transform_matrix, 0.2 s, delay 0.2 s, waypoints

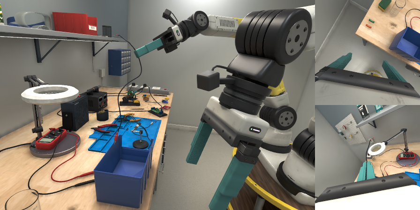R 732 169 467, 68 60 -43, 54 -80 -25, 2. L 526 480 268, 24 9 -97, 28 -96 -1, 110. Camera 590 765 498, 11 -94 -32, -99 -14 7
right matrix: 0.492 0.541 0.682 0.732 0.057 -0.801 0.595 0.169 0.868 -0.254 -0.425 0.467; gripper: 0.002
left matrix: 0.927 0.285 0.243 0.526 0.272 -0.958 0.087 0.480 0.257 -0.015 -0.966 0.268; gripper: 0.110

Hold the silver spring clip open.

right matrix: 0.636 0.384 0.670 0.732 -0.005 -0.865 0.501 0.199 0.772 -0.322 -0.548 0.380; gripper: 0.000
left matrix: 0.927 0.286 0.241 0.523 0.272 -0.958 0.089 0.484 0.256 -0.017 -0.966 0.269
